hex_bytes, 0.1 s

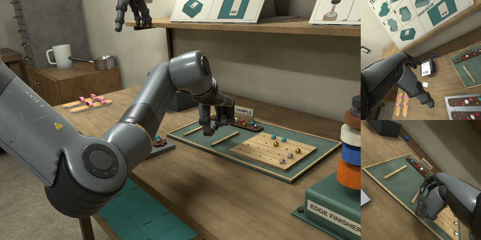R 65 344 807, 1 100 1, 62 -2 78, 7, tips 17 30 107, 25 63 109, 6 44 75, -13 40 67. L -140 68 989, 0 100 0, -57 0 -82, 96, tips 17 13 122, 29 -106 123, 6 -107 125, -18 -107 121. Camera 392, -3 35 94, 100 8 0

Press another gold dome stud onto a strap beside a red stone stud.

6FF8698058048047BDEC0800800800800800800800800800800800800800800800800800800000800800800800800800800800800800800800
